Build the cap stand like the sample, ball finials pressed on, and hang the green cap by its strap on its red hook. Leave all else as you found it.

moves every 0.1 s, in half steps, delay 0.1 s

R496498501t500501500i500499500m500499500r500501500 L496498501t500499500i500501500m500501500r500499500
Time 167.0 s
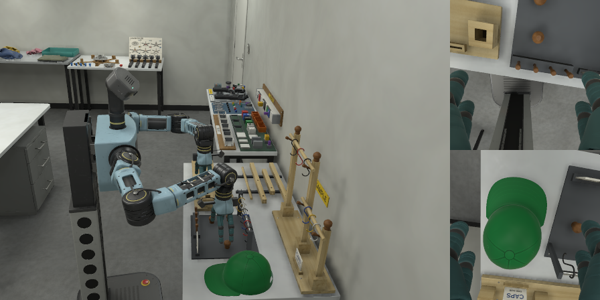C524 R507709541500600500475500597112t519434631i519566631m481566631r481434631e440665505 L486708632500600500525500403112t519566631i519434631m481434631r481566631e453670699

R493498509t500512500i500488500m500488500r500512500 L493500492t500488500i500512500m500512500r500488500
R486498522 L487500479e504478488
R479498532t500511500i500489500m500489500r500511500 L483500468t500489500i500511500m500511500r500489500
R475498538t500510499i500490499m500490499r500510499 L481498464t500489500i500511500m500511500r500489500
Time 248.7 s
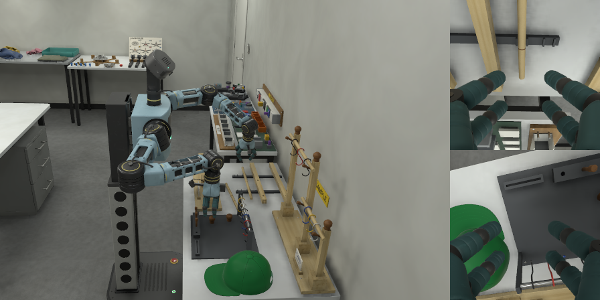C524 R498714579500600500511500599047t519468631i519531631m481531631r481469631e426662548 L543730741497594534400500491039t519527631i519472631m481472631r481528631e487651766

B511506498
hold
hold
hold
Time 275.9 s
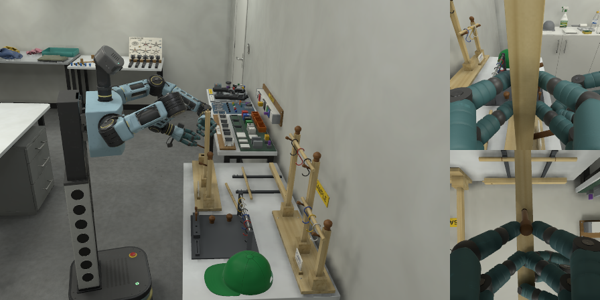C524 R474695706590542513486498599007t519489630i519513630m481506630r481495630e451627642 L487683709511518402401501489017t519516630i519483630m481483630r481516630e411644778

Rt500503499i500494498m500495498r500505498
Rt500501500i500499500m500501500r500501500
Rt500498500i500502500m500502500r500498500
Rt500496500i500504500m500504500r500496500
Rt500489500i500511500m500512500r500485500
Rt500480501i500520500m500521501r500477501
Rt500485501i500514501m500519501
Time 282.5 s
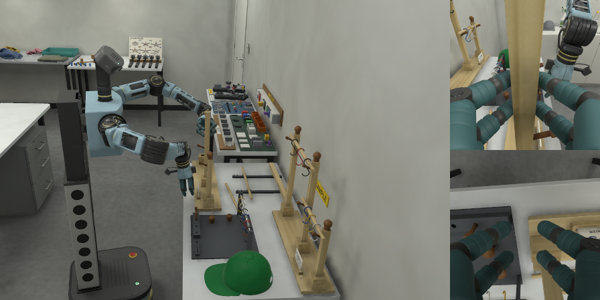C524 R470735644516599500497501600025t519479631i519520631m481521631r481479631e441651578 L487683708511518402401500489017t518516630i519483630m481483630r481516630e411644778

R577524385498490526500
R564538408498492520500 Lt500473486m500541471r500460472
R547554435498494513500
R526562464498496507500
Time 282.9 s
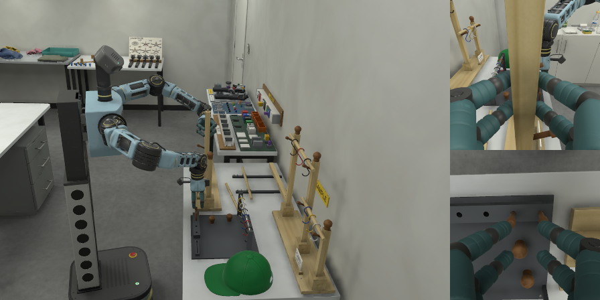C524 R482740626502600500493500600025t519479631i519521631m481521631r481479631e435654572 L487683708511518402401500489017t518516630i519483630m481483630r481516630e411644778

R512556485
R503536497
hold
hold
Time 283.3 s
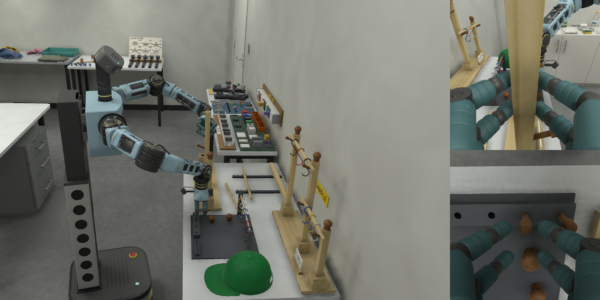C524 R484748623499600500491500600025t519479631i519521631m481521631r481479631e437656574 L487683708511518402401500489017t518516630i519483630m481483630r481516630e411644778

hold
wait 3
R498498505
hold
hold
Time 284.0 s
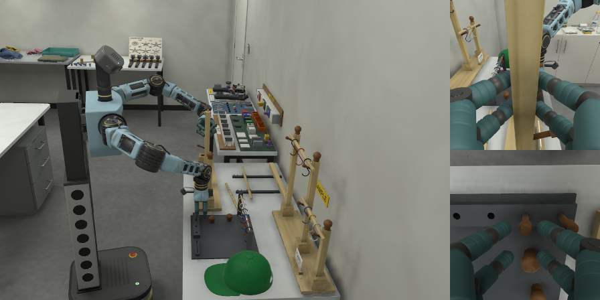C524 R484749623500600500491500600025t519479631i519521631m481521631r481479631e438657575 L487683708511518402401500489017t518516630i519483630m481483630r481516630e411644778

hold
hold
R497498499t500504500i500495500m500494500r500505500
hold
Rt500504500i500495500r500506500
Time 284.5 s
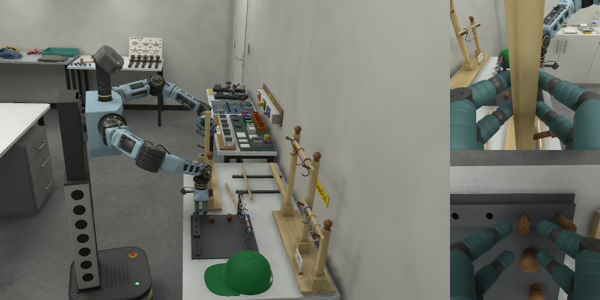C524 R484749623500600500491500600022t519481631i519519631m481519631r481481631e438657575 L487683708511518402401500489017t518516630i519483630m481483630r481516630e411644778

Rt500504500i500495500m500494500r500506500
Rt500504500i500495500m500494500r500505500
Rt500504500i500495500m500494500r500506500
Rt500504500i500495500m500494500r500506500
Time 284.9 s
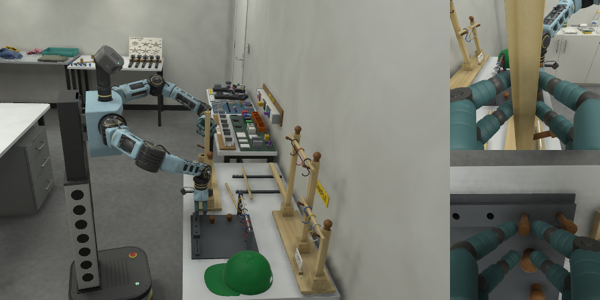C524 R484749623500600500491500600011t519485631i519513631m481512631r481487631e438657575 L487683708511518402401500489017t518516630i519483630m481483630r481516630e411644778

Rt500499500i500500499m500494500r500506500
Rt500499500m500494500r500506500
Rt500503499i500495498m500497498r500503498
Rt500507498i500490497m500493496r500507496
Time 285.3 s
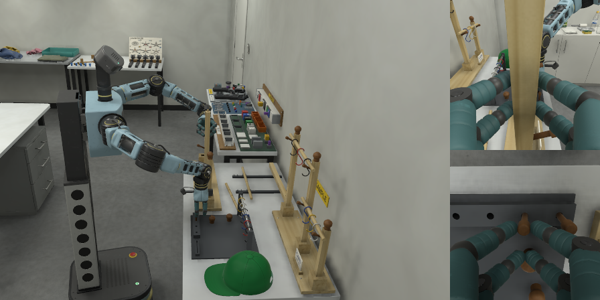C524 R484749623500600500491500600011t519485631i519513631m481507632r481493632e438657575 L487683708511518402401500489017t518516630i519483630m481483630r481516630e411644778

Rt500510496i500485494m500489493r500511493
Rm500489494r500511494 Lt500474487m500540472r500461473
hold
Rt500508497
